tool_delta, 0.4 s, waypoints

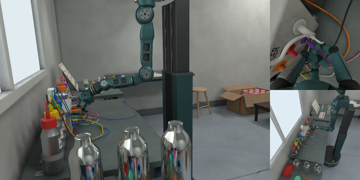R -369 400 1328, -48 88 4, 84 45 29, 16, tips 0 30 106, 9 5 152, -9 5 152. Base. Camera 447, -1 20 98, 100 5 0

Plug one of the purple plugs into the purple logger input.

R500486506500500500504t500500501i480488485m520488485 B500500500
